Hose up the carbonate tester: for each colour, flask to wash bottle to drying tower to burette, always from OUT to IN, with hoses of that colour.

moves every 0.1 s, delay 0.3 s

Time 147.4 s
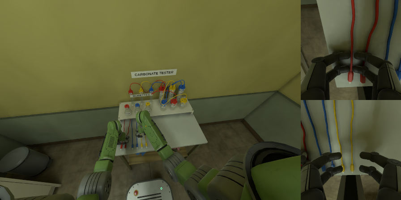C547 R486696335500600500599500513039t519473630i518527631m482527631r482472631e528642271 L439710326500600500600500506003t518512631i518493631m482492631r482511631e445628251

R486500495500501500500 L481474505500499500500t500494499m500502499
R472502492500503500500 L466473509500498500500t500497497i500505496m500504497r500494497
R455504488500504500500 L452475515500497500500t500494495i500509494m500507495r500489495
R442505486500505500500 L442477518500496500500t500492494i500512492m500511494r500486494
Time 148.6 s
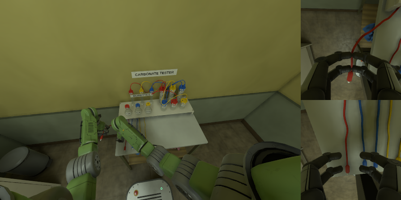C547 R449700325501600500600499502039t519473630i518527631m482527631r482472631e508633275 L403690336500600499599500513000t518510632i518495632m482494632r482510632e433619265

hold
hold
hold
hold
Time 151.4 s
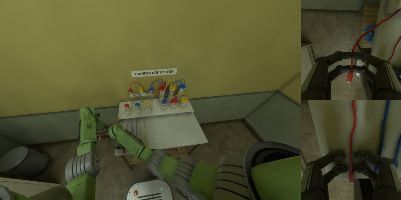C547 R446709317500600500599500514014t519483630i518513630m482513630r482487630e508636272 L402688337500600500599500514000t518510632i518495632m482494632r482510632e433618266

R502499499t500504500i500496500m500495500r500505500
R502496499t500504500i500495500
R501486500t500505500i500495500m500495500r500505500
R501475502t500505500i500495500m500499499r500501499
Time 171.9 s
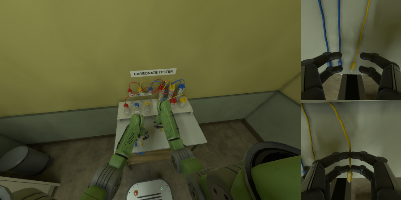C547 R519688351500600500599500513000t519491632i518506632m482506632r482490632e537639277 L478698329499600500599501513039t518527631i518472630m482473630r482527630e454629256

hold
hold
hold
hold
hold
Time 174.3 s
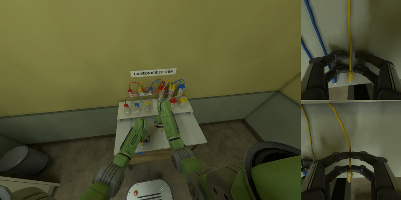C547 R519688351500600500599500513000t519491632i518506632m482506632r482490632e537639277 L481709329500600500600500493010t518515630i518489630m482490630r482511630e456631258

L499496499t500496500i500505500m500505500r500495500
L499487500t500495500i500505500m500506500r500494500
R500499500 L499475502t500495500i500506500m500507499r500493499
R501497501502501500500 L499464508502499499500t500494499i500506499m500502498r500498498
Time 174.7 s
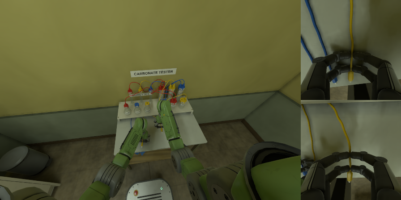C547 R519688351500600500599500513000t519491632i518506632m482506632r482490632e537639277 L481708329500600500600500493001t518510631i518493631m482492632r482510632e456631258

R503495503504502501500 L499458516504499499500t500497497i500505497m500506496r500494496
R509489509511504501500 L500456526511500499500t500494496i500509494m500510494r500490494
R515482517518506500500 L500460533517500499500t500494495m500511494r500489494
R519477523524508500500 L501465538523499498500m500510495r500490495
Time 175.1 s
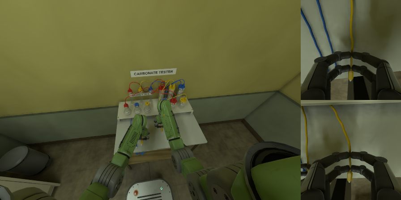C547 R520688352500600503599500512000t519491632i518506632m482506632r482490632e537640276 L481695333501600503600499494000t518509633i518494633m482493633r482509633e456628258

R521474526527510499500 L502469539527499497500t500495497i500507496m500508496r500492496
R522474527529510498500 L503471539529499497500t500494496i500508495m500509495r500491495
R522474527529510497500 L503472539529498496500i500509495m500510495r500490495
R525473528529510496500 L504470539529498496500t500493496i500510494m500511494r500489494
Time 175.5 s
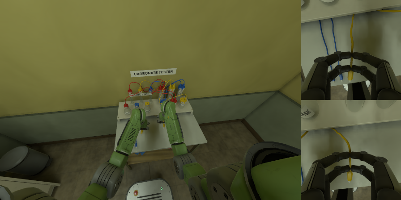C547 R527679362501595533600498500000t519491632i518506632m482506632r482490632e540643269 L481680349503595532600499495000t518509632i518494633m482493633r482509633e455628256

R529471529529510495500 L505470536529498497500t500493495i500510493m500512493r500488493
R536469529528510494500 L509468532529498497500t500492495i500511493r500487493
R543466528528510492500 L511467528530498497500i500512492m500513492
R547465529528510491500 L512465525530498498500
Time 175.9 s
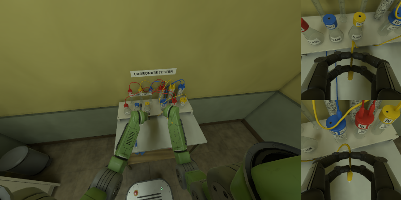C547 R538667375513574566599496485000t519491632i518506632m482506632r482490632e542646262 L483667367505574567600496496000t518509632i518494632m482493633r482509633e454632253

R548466530528510490500 L513466524530498498500
R543472532527509489500 L512472527528498497500
R536482535525507489500 L509482531526498498500
R526494537521503491500 L505494534523498499500
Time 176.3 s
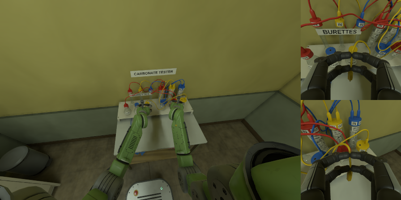C547 R557652388530542586595495469000t519491632i518506632m482506632r482490632e543647260 L487652379505541591600494498000t518509632i518494632m482493633r482509633e455636251

R517503537517500492500 L503503534519499499500
R510506529513499494500 L501507527514500499500
R505505519509499496500 L500505517510500500500
R503502509505500498500 L500503508506500500500i500510493m500512493r500489493
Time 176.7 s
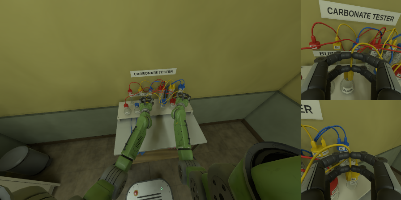C547 R569648403539510592592493462000t519491632i518506632m482506632r482490632e544646269 L490648393503510599600493498000t518509632i518494632m482493633r482509633e458640259

R501500504503500499500 L500500504t500494496i500508495m500509495r500491495
R500499502 L499499501501500499500t500495497i500507496r500492496
hold
L499501500
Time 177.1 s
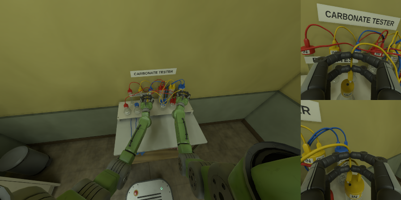C547 R571649409538500593592493462000t519491632i518506632m482506632r482490632e545645273 L490649398503501600600493497000t518509632i518494632m482493633r482509633e460641264

L499500500
R500499499
hold
hold
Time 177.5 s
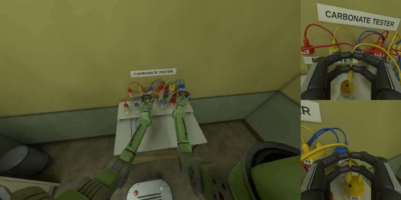C547 R571649409538500593592493462000t519491632i518506632m482506632r482490632e545645274 L490650399503500600600492497000t518509632i518494632m482493633r482509633e460641265

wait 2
L499498499
hold
L499499498
hold
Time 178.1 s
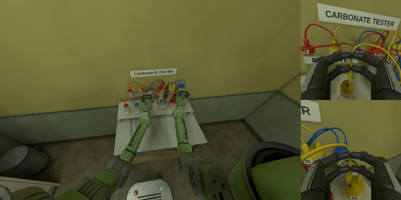C547 R571649409538500593592493462000t519491632i518506632m482506632r482490632e545645274 L490649399503500600600492497000t518509632i518494632m482493633r482509633e460641265

hold
hold
R498500497500500496500 L499500497501500502500
R497501496499500493500 L498502494502500504500
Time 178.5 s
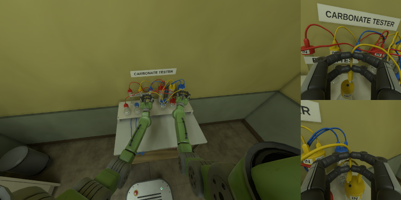C547 R571649409538500593592493462000t519491632i518506632m482506632r482490632e545645274 L490649399503500600600492497000t518509632i518494632m482493633r482509633e460641264

R497503496499500492500 L498504494502500505500
R497505497499500493500 L499505496501500505500
R499506500500500495500 L499505500501500503500
R501505502500500498500 L499506502
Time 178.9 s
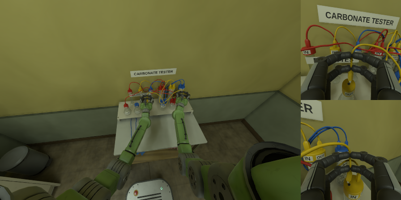C547 R570650408538498593592486462000t519491632i518506632m482506632r482490632e545645273 L489650397503499600600497497000t518509632i518494632m482493633r482509633e459642263

R502506502 L499506503
R501506501 L500505502
R500506500 L500505499
R500506498 L500504498
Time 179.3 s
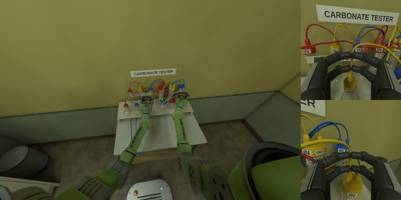C547 R570653409537497593591482463000t519491632i518506632m482506632r482490632e545645274 L490653398503498600600500497000t518509632i518494632m482493633r482509633e460642264

Lr500491495
Lt500494496i500508495m500510494
Li500509495m500511494r500490494
L499503499t500493495i500510494m500511493r500489493
